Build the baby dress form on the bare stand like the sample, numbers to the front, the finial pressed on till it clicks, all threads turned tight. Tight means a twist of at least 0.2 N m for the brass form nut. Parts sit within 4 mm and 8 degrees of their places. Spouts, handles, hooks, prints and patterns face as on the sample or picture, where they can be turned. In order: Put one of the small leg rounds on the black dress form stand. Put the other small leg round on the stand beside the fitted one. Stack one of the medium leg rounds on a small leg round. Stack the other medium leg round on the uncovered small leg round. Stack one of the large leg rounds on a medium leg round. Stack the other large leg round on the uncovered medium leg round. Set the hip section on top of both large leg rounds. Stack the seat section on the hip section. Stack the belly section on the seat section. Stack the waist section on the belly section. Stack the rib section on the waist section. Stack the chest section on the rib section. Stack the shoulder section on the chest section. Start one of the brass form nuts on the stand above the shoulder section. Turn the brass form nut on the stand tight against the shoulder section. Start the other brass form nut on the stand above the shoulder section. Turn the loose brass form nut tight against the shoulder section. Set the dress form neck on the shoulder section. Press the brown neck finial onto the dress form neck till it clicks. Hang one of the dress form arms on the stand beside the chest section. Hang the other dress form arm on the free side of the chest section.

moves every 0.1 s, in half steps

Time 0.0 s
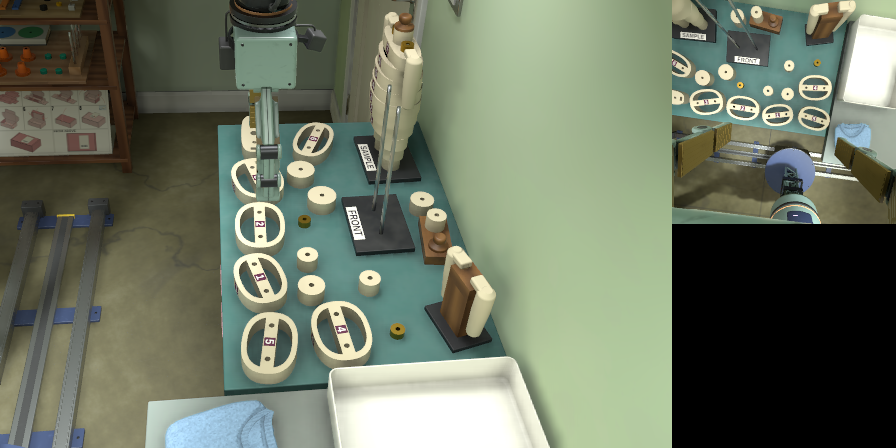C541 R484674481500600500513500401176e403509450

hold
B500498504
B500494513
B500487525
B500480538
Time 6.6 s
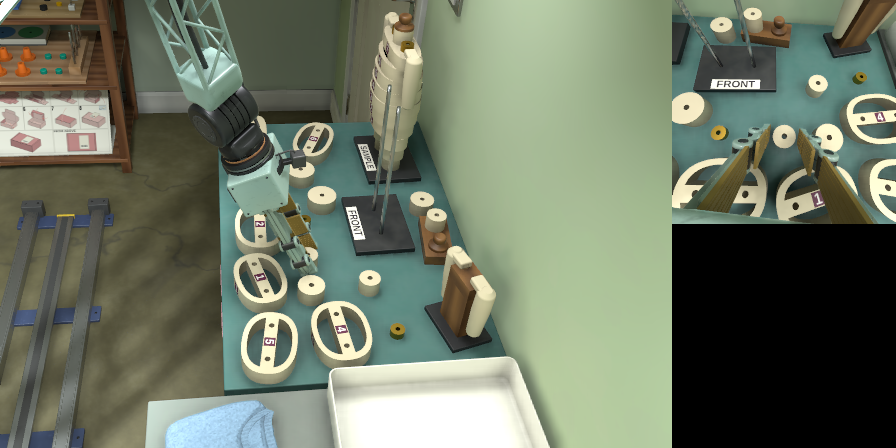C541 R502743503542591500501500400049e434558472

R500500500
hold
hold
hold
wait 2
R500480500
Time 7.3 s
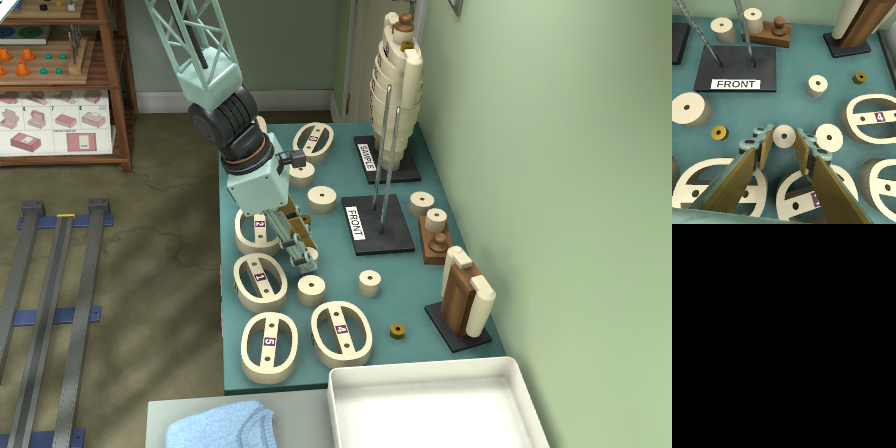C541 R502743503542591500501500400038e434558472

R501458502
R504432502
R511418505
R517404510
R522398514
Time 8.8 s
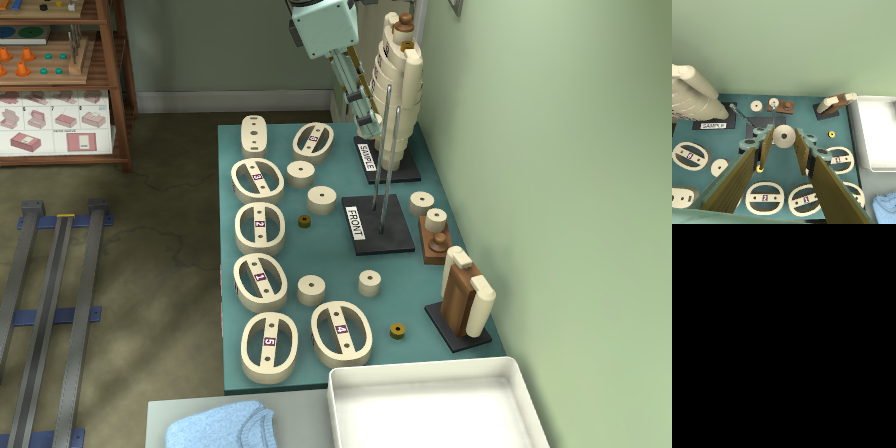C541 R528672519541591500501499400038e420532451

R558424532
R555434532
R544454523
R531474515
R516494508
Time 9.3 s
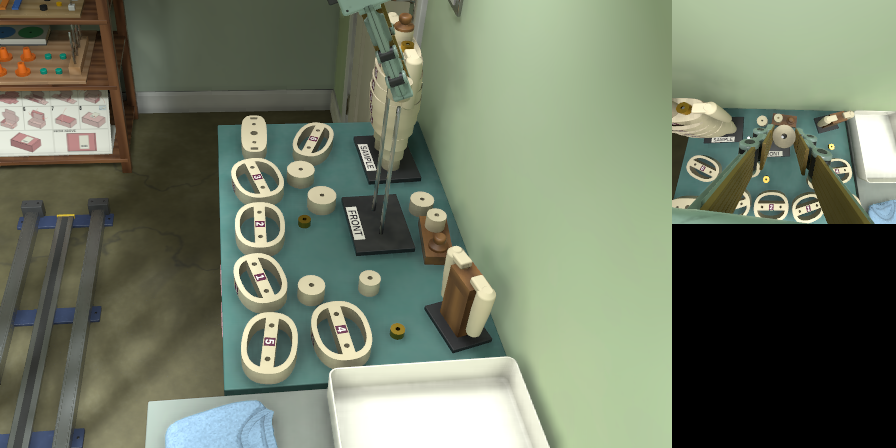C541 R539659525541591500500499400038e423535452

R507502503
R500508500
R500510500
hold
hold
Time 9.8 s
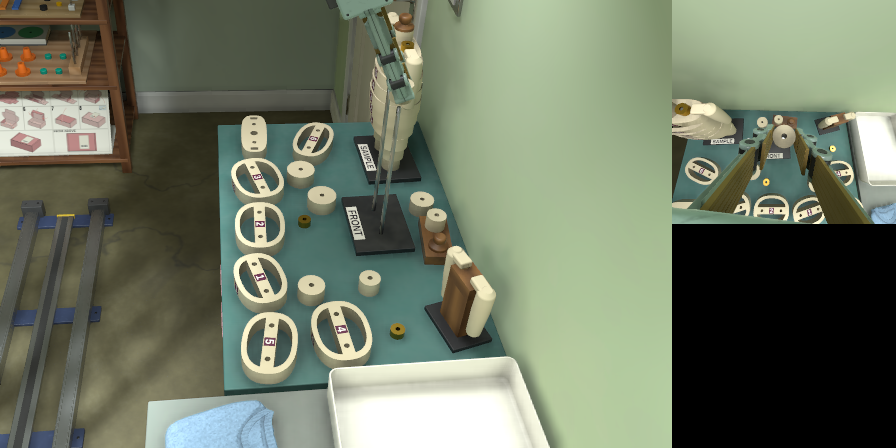C541 R539661525542591500501500400038e423535453

R500500500
hold
hold
R500510500
R500518500
R502520499
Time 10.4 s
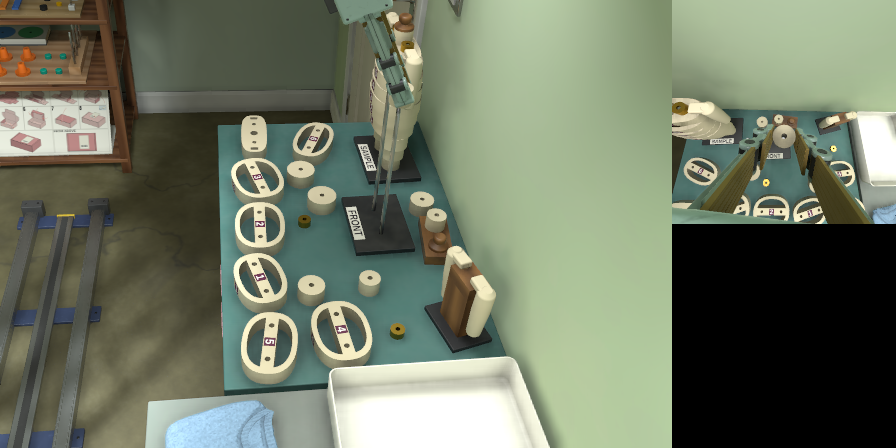C541 R539663525542591500501500400038e424536453

R499514498
R499510498
R500510500
R500510500
R500508500
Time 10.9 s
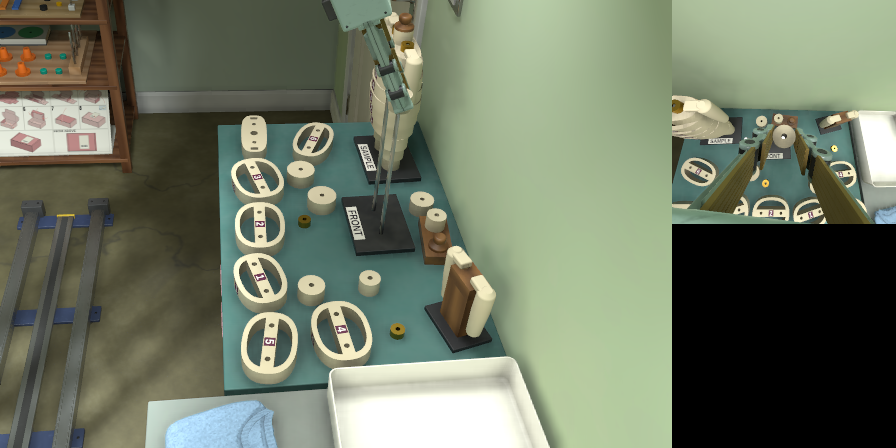C541 R539666525542591500501500400038e425537454

hold
hold
hold
R500518500
R500536500
R501560502
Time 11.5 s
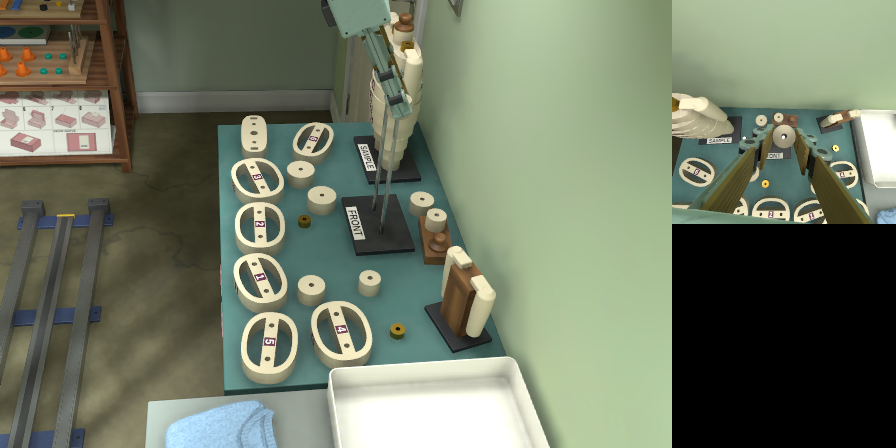C541 R539670525542591500500500400038e426538455

R500574500
R500594500
R500608500502500499500
R500614500
R498614501
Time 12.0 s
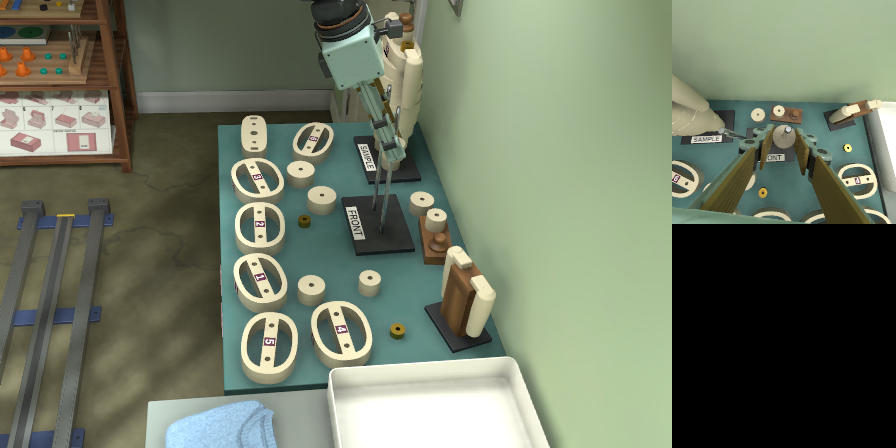C541 R539695525543590500500500400039e433548461

R498614501
R500614500
R500614500
R500612500
R500598500
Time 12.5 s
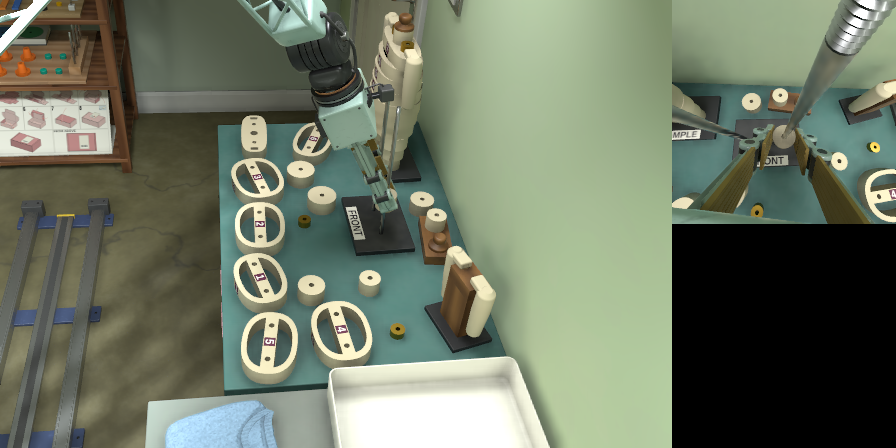C541 R539725525542591500500500400038e442564470

R500580500
R499556498
R499540498
R499522498
R500512500500500500514
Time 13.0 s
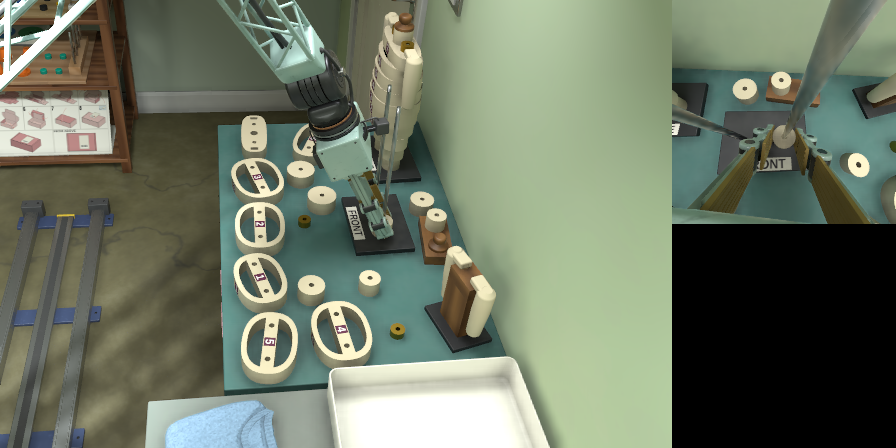C541 R539739525543590500500500400038e446572474

R500506500
hold
hold
hold
hold
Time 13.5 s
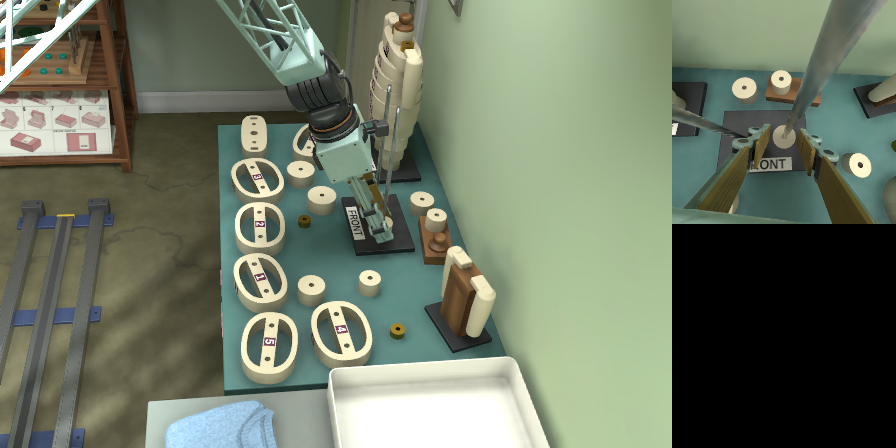C541 R539740525543590500500500400053e447573474

R486490498
R471478494
R458466486500502500500
R457464474500508500500
R463466455498514501500
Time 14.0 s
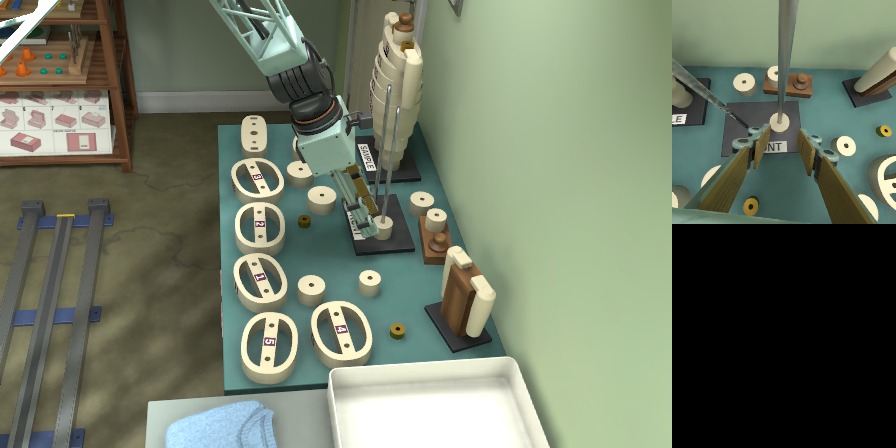C541 R530733521544590499497501400053e441565472

R472470437500518503500
R485482417500522503500
R498490405498524501500
R508500405497524502500
R516504412497520502500
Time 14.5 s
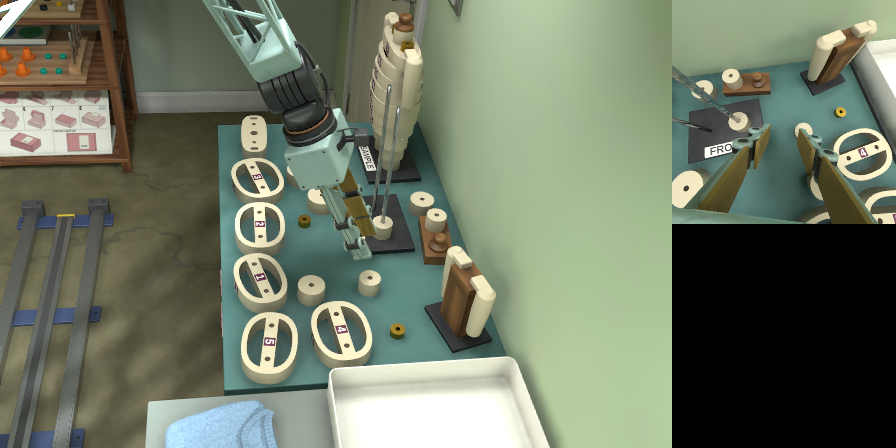C541 R528730500542590492479501402053e441557464

R518508430497512502500
R515512449
R511512470
R507508485
hold
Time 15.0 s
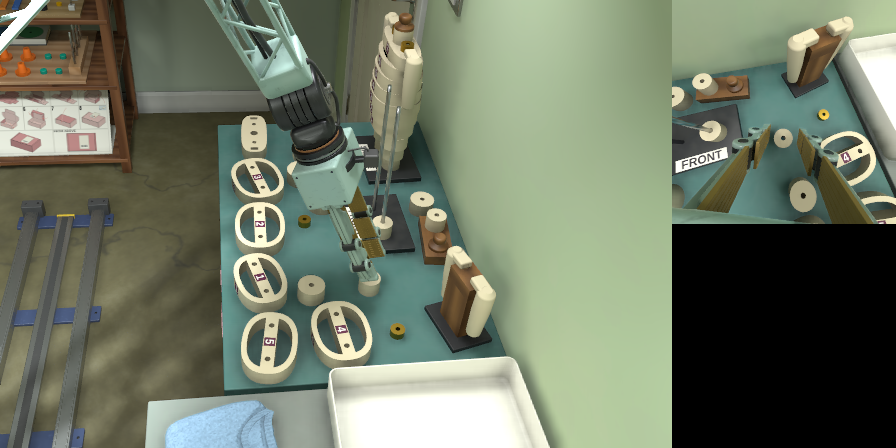C541 R531732490541591490475500403053e445557459

R502502499500502500500
hold
hold
hold
R500520500
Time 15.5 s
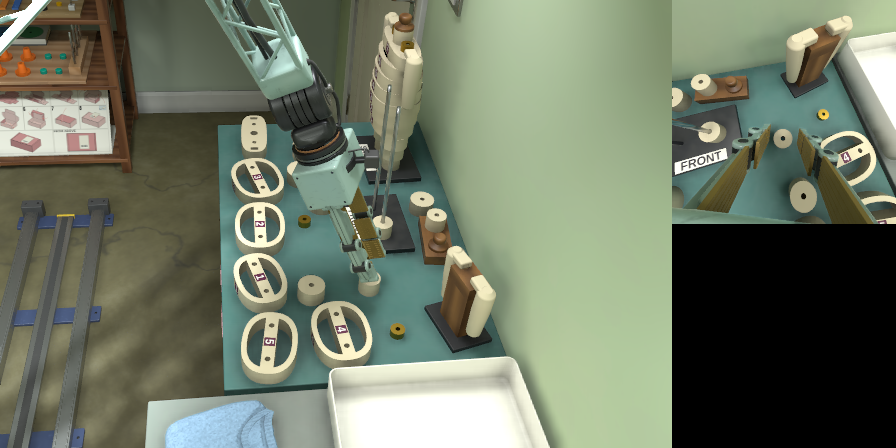C541 R531732490541591490475500403053e445557459

R500540500
R501550502
R500542500
R500530500
R500520500
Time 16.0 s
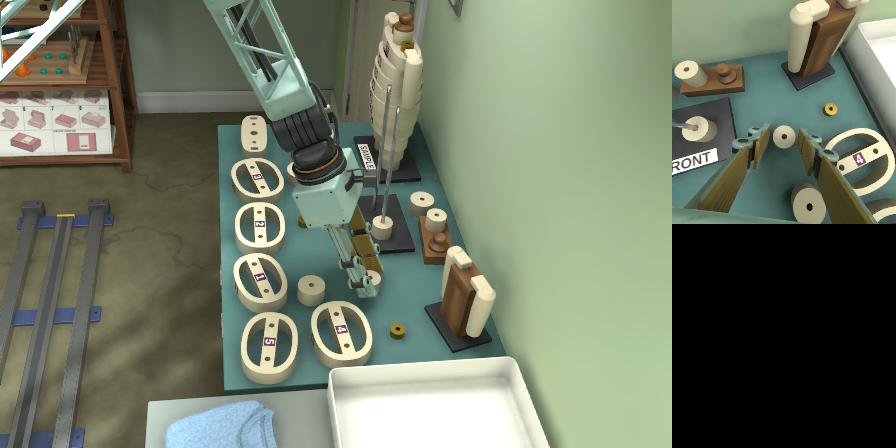C541 R532743490541591489474500403053e449564462

R498508501
hold
hold
R502500499500500500472
hold
hold
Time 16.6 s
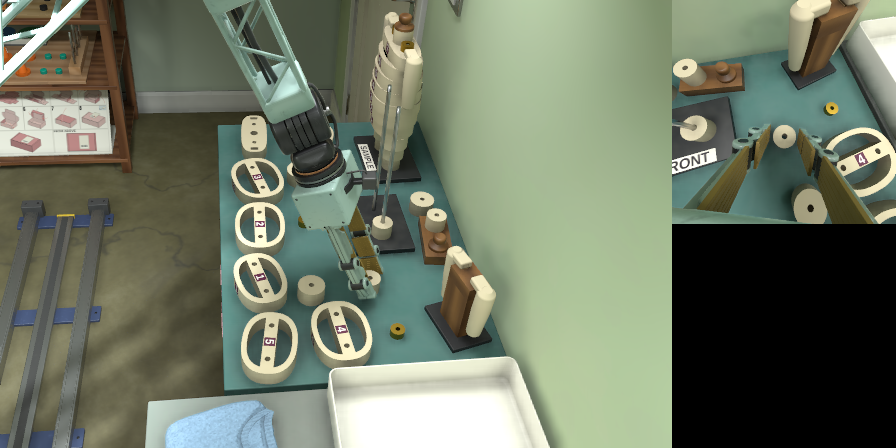C541 R532744490541591489475500403050e450565462

hold
hold
hold
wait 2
R491482501
R482460506
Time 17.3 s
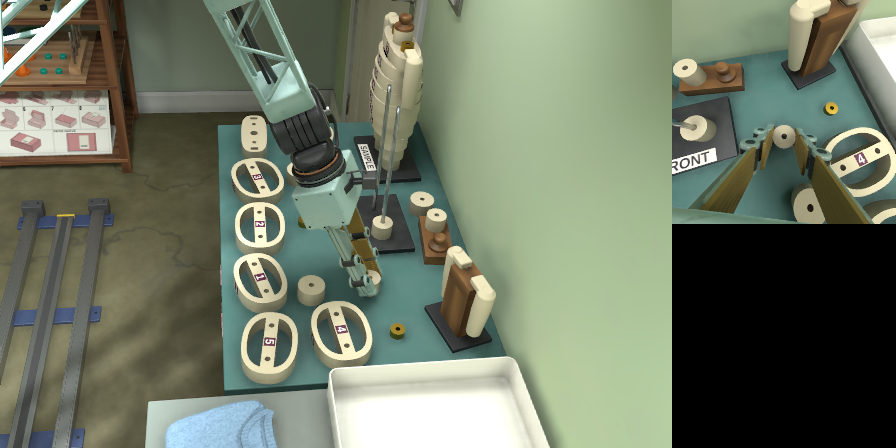C541 R531743490541591489475500403037e449564462

R474434512
R472424515498502501500
R468412521
R470402527498504501500
R475400533498506501500
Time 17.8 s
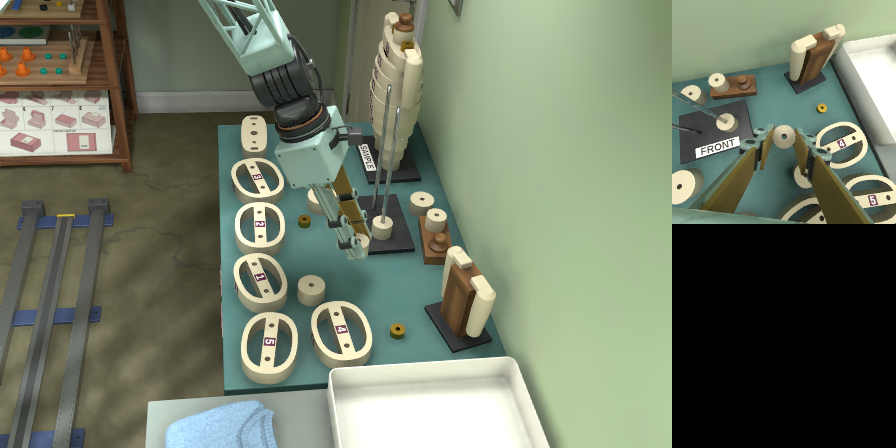C541 R524721495542590489474501404037e436549459

R481400538498506501500
R487402544498506501500
R494402549500506503500
R498406556
R503410559500504500500
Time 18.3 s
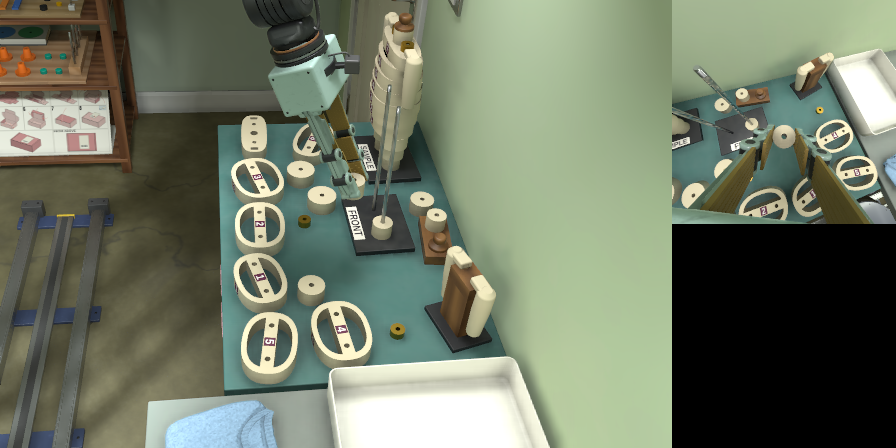C541 R521696506540591487469500405037e424539457

R513412562499506498500
R519414568499506498500
R524420571500504500500
R528424573502504499500
R533428577500504497500
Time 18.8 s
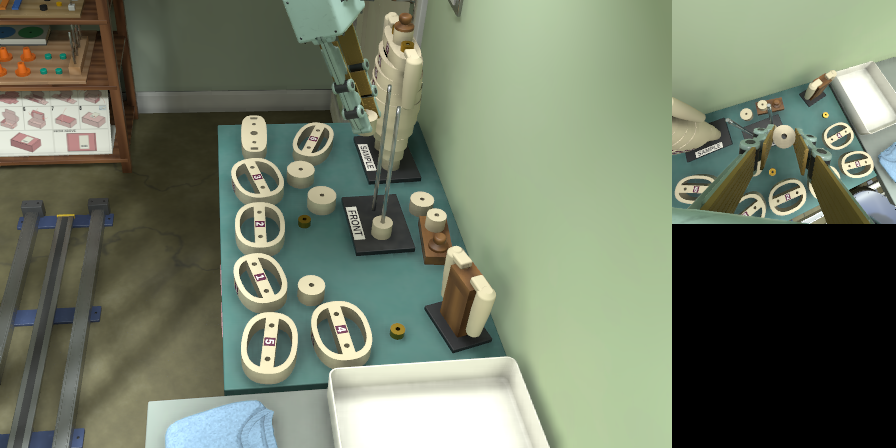C541 R525674524538591485464499407037e422540462

R536434577500504497500
R539446575
R541456567
R533474553502500496500
R523488535
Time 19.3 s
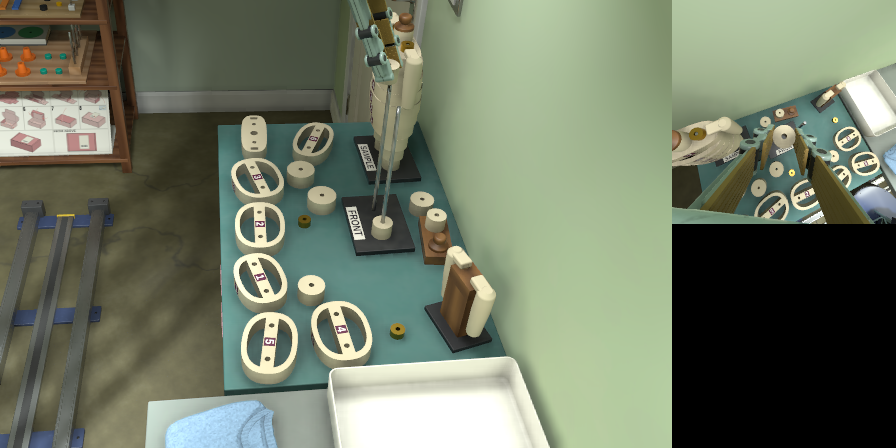C541 R534660541537591483462498408037e426551471

R513498518
R505504506
R501508502
R500510500
hold
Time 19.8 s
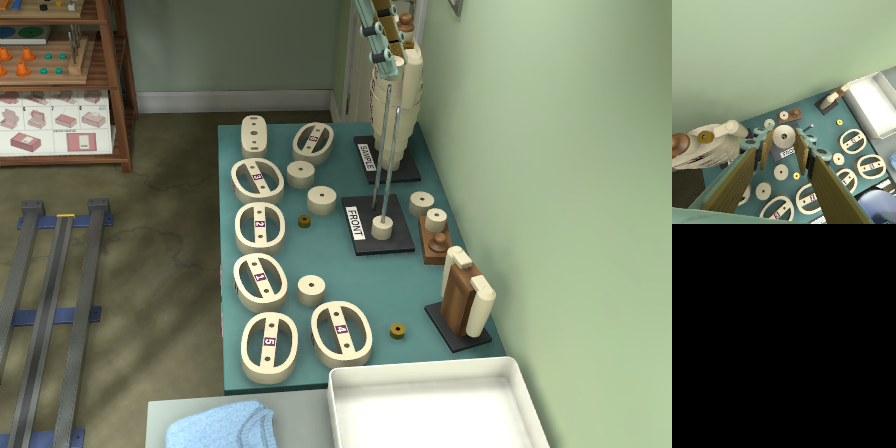C541 R536661543539591484462500407037e427552472

hold
hold
R500508500
R500518500
R500520500
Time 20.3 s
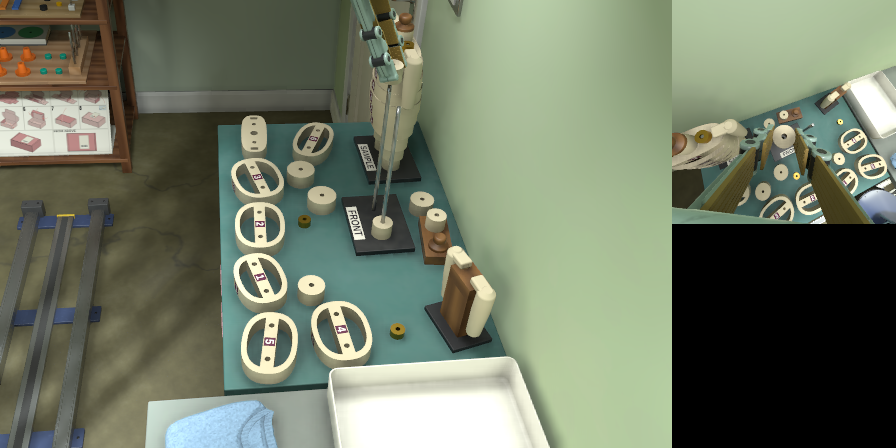C541 R536663543539591484462500407037e427553473

R501514502
R498508501
R500508500
R500508500
R500508500
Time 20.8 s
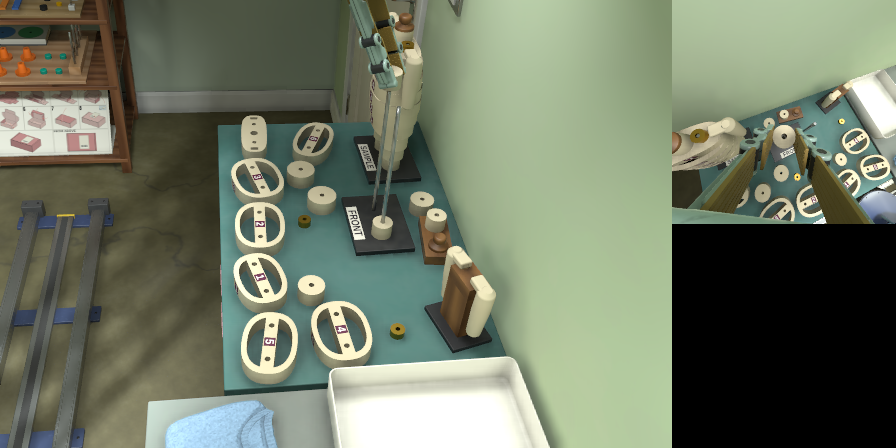C541 R536666543539591484462500407037e428553473

hold
hold
hold
R500516500
R500536500
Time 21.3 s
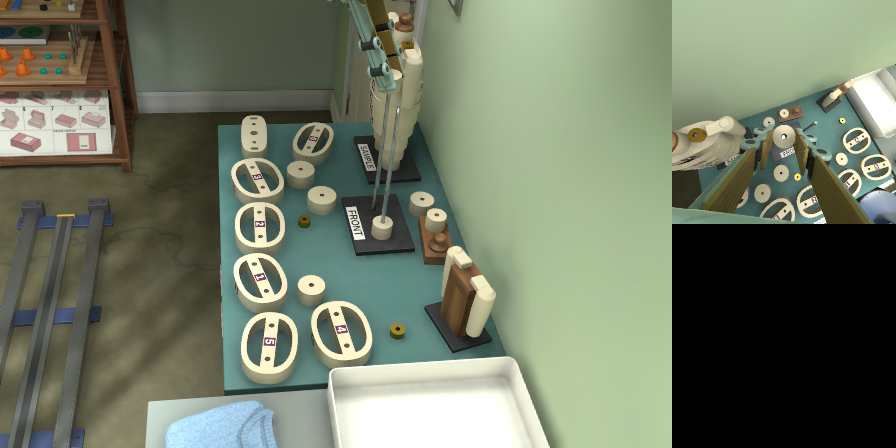C541 R536668543539591484462500407037e428554474

R501560502
R500574500
R500594500
R500608500
R500614500
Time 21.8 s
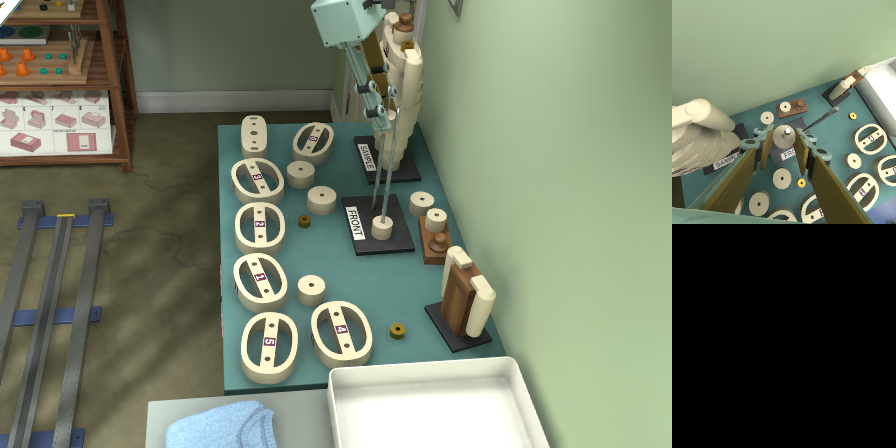C541 R536692543539591483462499408037e432562478

R500616500
R500614500
R500614500
R499614498
R498612501
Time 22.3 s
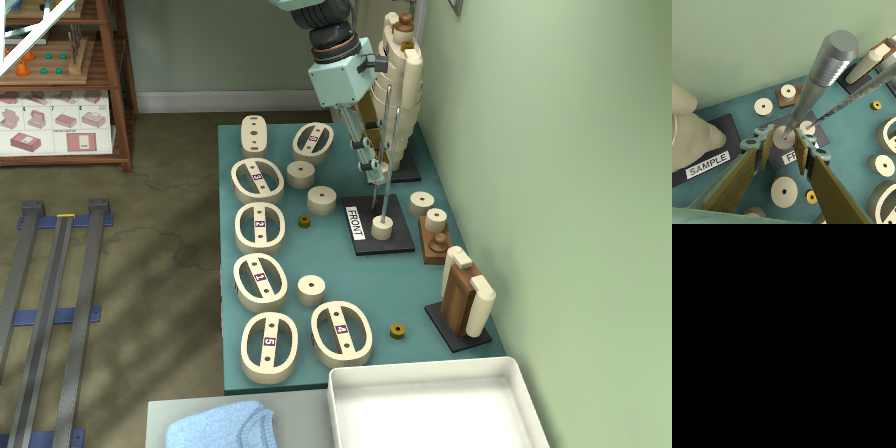C541 R536722543539591483462499408036e438576485

R500598503
R500578500
R499556498
R500538500
R498524501
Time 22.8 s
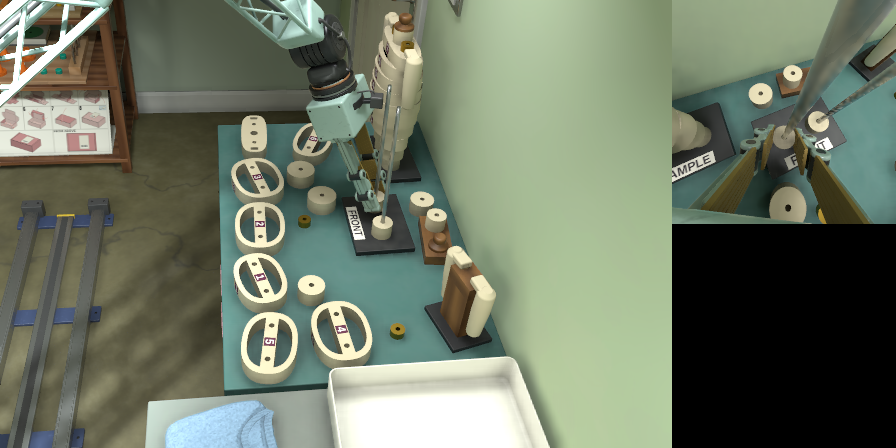C541 R536739543539591484462500407036e442587489

R500514500500500500517
hold
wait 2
R500500500
hold
hold
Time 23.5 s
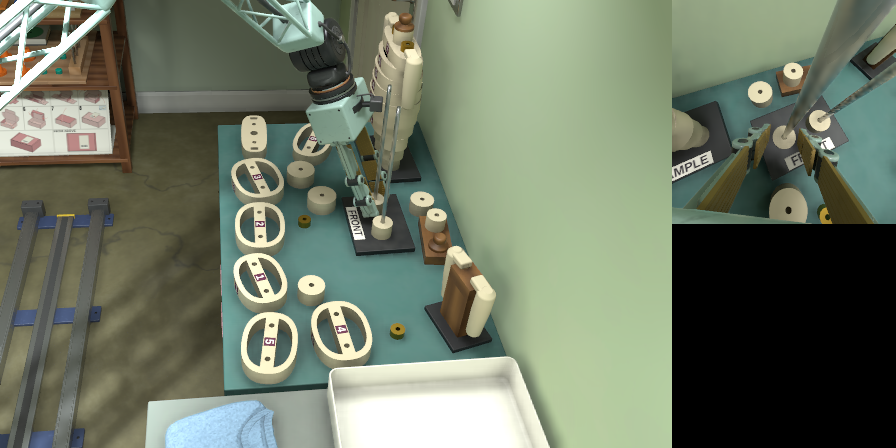C541 R536740543539591484462500407053e442588490

R485488503
R469476508
R449460507
R438456500500500500503
R433454482
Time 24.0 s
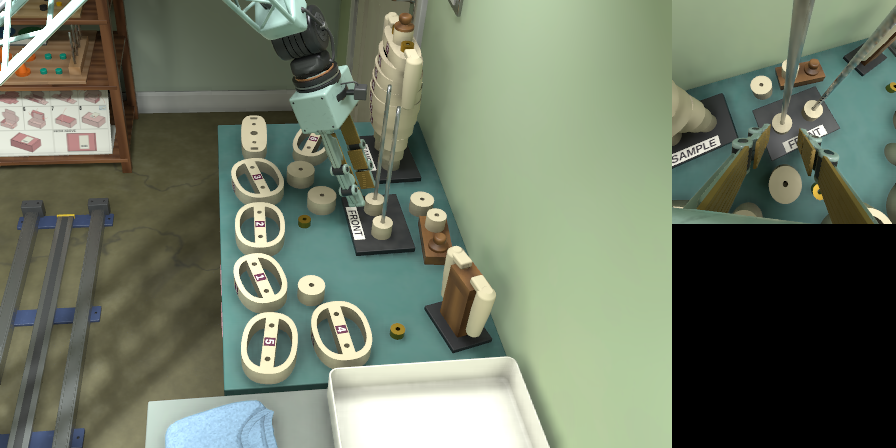C541 R527733544540590485463501407053e436579489

R431458463500502503507
R439470440
R445478421498502504503
R453486408
R463494401
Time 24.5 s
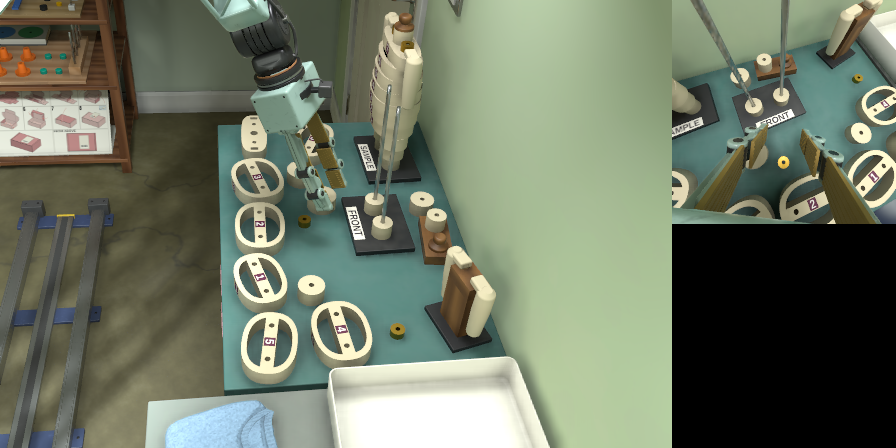C541 R511726529540590486463502407063e427561481

R472502397497502502500
R478508395
R482510397
R489514397
R491518403
